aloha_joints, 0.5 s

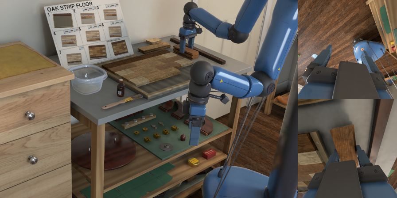R joints 44 12 92 0 -104 -2, 387 -513 834, 0 0 -100, -67 -74 0, 56. L joints 39 7 108 0 -115 -39, 381 457 888, 0 0 -100, 0 -100 0, 94. Torso joints 701. Base. Camera 500 1690 1626, 3 -89 -45, -100 -7 7
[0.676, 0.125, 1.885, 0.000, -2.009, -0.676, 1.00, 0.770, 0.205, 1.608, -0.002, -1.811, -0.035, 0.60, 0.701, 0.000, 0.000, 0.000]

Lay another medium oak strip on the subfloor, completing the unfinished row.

[0.678, 0.125, 1.884, 0.001, -2.008, -0.678, 1.00, 0.735, 0.167, 1.720, -0.003, -1.886, 0.143, 0.49, 0.701, 0.000, 0.000, 0.000]
